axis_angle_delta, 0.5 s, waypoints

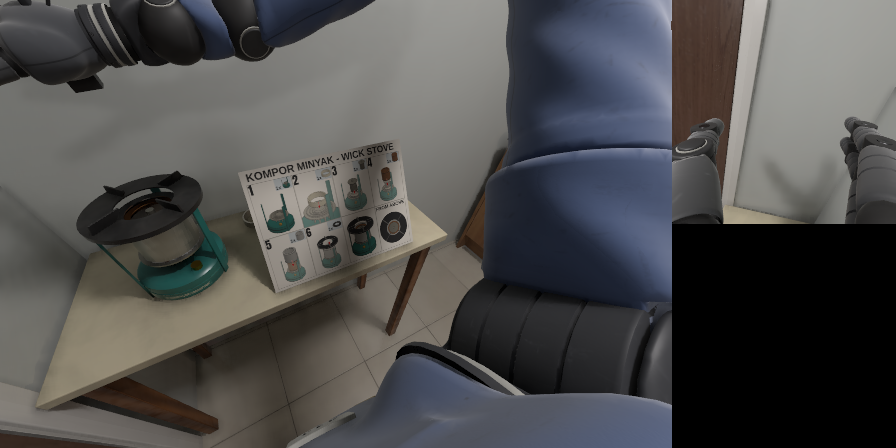R 597 168 489, 10 99 -7, 98 -9 20, 152, tips 0 -92 177, 15 90 178, -15 90 178. Base. Head -33 43. Camera 122 -52 531, 61 -40 -69, -55 -83 0

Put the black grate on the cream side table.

position: 0.4 0.1 -0.2; rotation: -0.88 0.34 -0.32 0.2
base: -1.7 0.3 -4.7
